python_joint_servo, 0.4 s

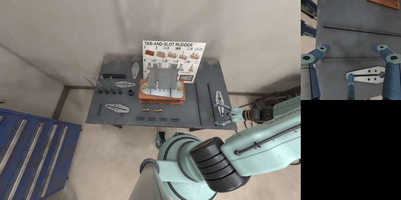R joints 61 43 120 48 44 -80, 222 -252 807, 22 46 -86, 90 -43 0, 114, tips 0 -65 147, 57 33 147, -56 34 147. Torso joints 276. Base. Camera 29 213 1500, 37 2 -93, 5 -100 0
arm.servo_j([1.065, 0.750, 2.097, 0.834, 0.769, -1.403])
arm.gripper.move(0.114)
arm.move_thumb(0.000, -0.065, 0.147)
arm.move_index(0.057, 0.033, 0.147)
arm.move_middle(-0.056, 0.034, 0.147)
torso.move(0.276)
base.move(0.000, 0.000, 0.000)

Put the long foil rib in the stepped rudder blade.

arm.servo_j([1.133, 0.756, 2.124, 0.780, 0.765, -1.447])
arm.gripper.move(0.116)
arm.move_index(0.057, 0.032, 0.147)
arm.move_middle(-0.061, 0.028, 0.147)
